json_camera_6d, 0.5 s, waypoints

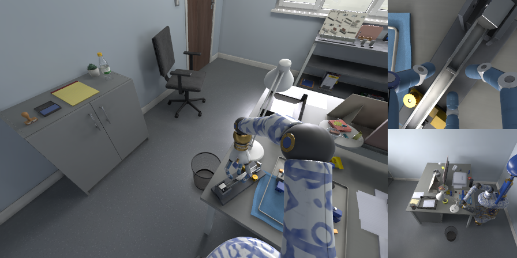R 203 219 767, 0 93 38, -56 -31 77, 46, tips 0 -34 146, 25 14 146, -26 15 146. Base. Head 31 46. Camera 764, 0 -70 -72
{"arm": {"position": [0.203, 0.219, 0.767], "rotation": [-0.826, 0.215, -0.521, -0.564, -0.309, 0.766], "gripper": 0.046, "thumb": [0.000, -0.034, 0.146], "index": [0.025, 0.014, 0.146], "middle": [-0.026, 0.015, 0.146]}, "base": [0.000, 0.000, 0.000], "head": [0.550, 0.799]}

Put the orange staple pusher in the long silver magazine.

{"arm": {"position": [0.203, 0.180, 0.727], "rotation": [-0.826, 0.216, -0.521, -0.564, -0.309, 0.766], "gripper": 0.045, "thumb": [0.000, -0.030, 0.147], "index": [0.026, 0.015, 0.146], "middle": [-0.026, 0.015, 0.146]}, "base": [0.000, 0.000, 0.000], "head": [0.549, 0.799]}
